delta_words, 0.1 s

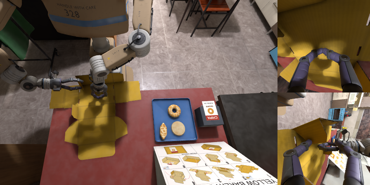R -320 724 335, 90 40 18, 39 -92 8, 66, tips 0 -42 146, 0 41 147. L -213 783 278, -19 97 -17, 98 20 1, 0, tips 0 3 143, 0 -6 146. Base. Camera 800, 4 93 37, 100 -5 0

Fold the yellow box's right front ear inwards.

R right 16 down 4 away 15 ccw 8 close 1t500502500i500500500 L right 1 down 9 away 5 tipaway 1t500482490i500535477 B500500500
